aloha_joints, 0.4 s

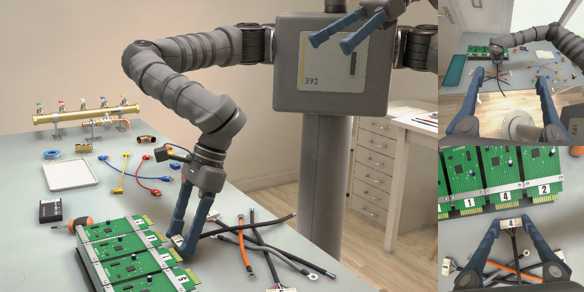R joints 88 39 -101 92 -143 100 76, 619 -269 33, 23 -27 -94, -76 -65 0, 51. L joints 84 36 -41 143 -127 96 15, 357 -9 394, 41 -74 -54, -88 -48 0, 124. Camera 1397 -12 496, -93 -21 -31, -23 97 0
[1.459, 0.625, -0.712, 2.493, -2.208, 1.681, 0.268, 1.00, 1.534, 0.673, -1.763, 1.604, -2.495, 1.745, 1.325, 0.41]

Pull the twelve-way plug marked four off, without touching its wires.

[1.459, 0.625, -0.712, 2.493, -2.208, 1.681, 0.268, 1.00, 1.501, 0.674, -1.741, 1.571, -2.455, 1.716, 1.303, 0.32]
